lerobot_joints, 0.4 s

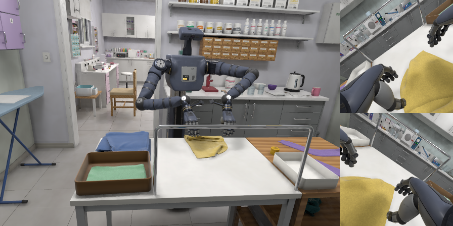R joints 34 31 -53 111 7 -77 67, 556 -111 99, 19 10 -98, 98 -13 18, 59, tips 15 10 125, 21 84 125, 4 84 126, -13 85 121, -28 87 109. L joints 89 33 -119 101 34 -42 90, 575 76 97, 6 -12 -99, -96 25 -9, 60, tips 15 -9 125, 21 -84 125, 4 -84 125, -13 -85 122, -28 -86 109. Torso joints 743. Base. Camera 1665 -623 614, -91 28 -31, 28 96 4
{"right_j1.pos": 33.6, "right_j2.pos": 31.3, "right_j3.pos": -53.0, "right_j4.pos": 110.6, "right_j5.pos": 6.5, "right_j6.pos": -76.8, "right_j7.pos": 66.9, "right_grip.pos": 62, "right_thumb_x.pos": 15.1, "right_thumb_y.pos": 9.6, "right_thumb_z.pos": 124.5, "right_index_x.pos": 21.2, "right_index_y.pos": 84.1, "right_index_z.pos": 125.4, "right_middle_x.pos": 3.6, "right_middle_y.pos": 83.7, "right_middle_z.pos": 125.6, "right_ring_x.pos": -12.8, "right_ring_y.pos": 84.8, "right_ring_z.pos": 121.3, "right_little_x.pos": -27.5, "right_little_y.pos": 87.0, "right_little_z.pos": 109.0, "left_j1.pos": 89.0, "left_j2.pos": 32.9, "left_j3.pos": -118.6, "left_j4.pos": 101.4, "left_j5.pos": 33.6, "left_j6.pos": -42.4, "left_j7.pos": 89.7, "left_grip.pos": 62, "left_thumb_x.pos": 14.9, "left_thumb_y.pos": -9.2, "left_thumb_z.pos": 124.6, "left_index_x.pos": 21.2, "left_index_y.pos": -84.1, "left_index_z.pos": 125.1, "left_middle_x.pos": 3.8, "left_middle_y.pos": -83.9, "left_middle_z.pos": 125.3, "left_ring_x.pos": -12.6, "left_ring_y.pos": -84.7, "left_ring_z.pos": 121.7, "left_little_x.pos": -27.8, "left_little_y.pos": -86.5, "left_little_z.pos": 108.9, "t1.pos": 743.0, "forward.pos": 0.0, "left.pos": 0.0, "turn_left.pos": 0.0}

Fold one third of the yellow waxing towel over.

{"right_j1.pos": 27.9, "right_j2.pos": 32.3, "right_j3.pos": -56.0, "right_j4.pos": 119.6, "right_j5.pos": -3.9, "right_j6.pos": -79.8, "right_j7.pos": 70.7, "right_grip.pos": 62, "right_thumb_x.pos": 15.2, "right_thumb_y.pos": 9.3, "right_thumb_z.pos": 124.5, "right_index_x.pos": 21.2, "right_index_y.pos": 84.3, "right_index_z.pos": 125.4, "right_middle_x.pos": 3.7, "right_middle_y.pos": 83.9, "right_middle_z.pos": 125.7, "right_ring_x.pos": -12.8, "right_ring_y.pos": 85.0, "right_ring_z.pos": 121.3, "right_little_x.pos": -27.4, "right_little_y.pos": 87.2, "right_little_z.pos": 108.9, "left_j1.pos": 82.4, "left_j2.pos": 39.7, "left_j3.pos": -115.0, "left_j4.pos": 112.7, "left_j5.pos": 14.2, "left_j6.pos": -50.0, "left_j7.pos": 98.4, "left_grip.pos": 62, "left_thumb_x.pos": 15.0, "left_thumb_y.pos": -9.0, "left_thumb_z.pos": 124.6, "left_index_x.pos": 21.2, "left_index_y.pos": -84.3, "left_index_z.pos": 125.1, "left_middle_x.pos": 3.8, "left_middle_y.pos": -84.0, "left_middle_z.pos": 125.3, "left_ring_x.pos": -12.5, "left_ring_y.pos": -84.9, "left_ring_z.pos": 121.7, "left_little_x.pos": -27.8, "left_little_y.pos": -86.5, "left_little_z.pos": 108.9, "t1.pos": 742.7, "forward.pos": -0.1, "left.pos": 0.0, "turn_left.pos": 0.0}
